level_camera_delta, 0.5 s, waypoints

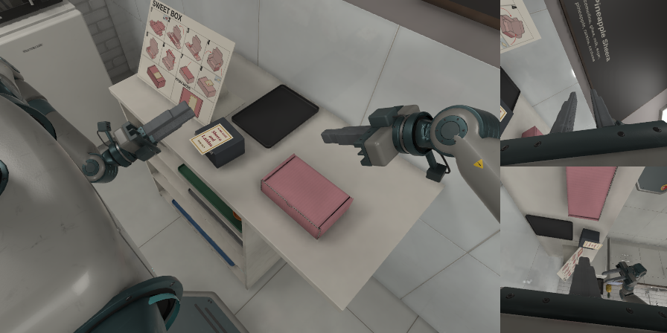R 164 502 449, -53 64 55, -72 0 -69, 0. L -157 548 575, 84 -33 44, -15 -91 -40, 30. Camera 819, 0 80 59, 100 0 0

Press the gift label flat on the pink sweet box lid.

R500500500500500500500 L451609505446487525500
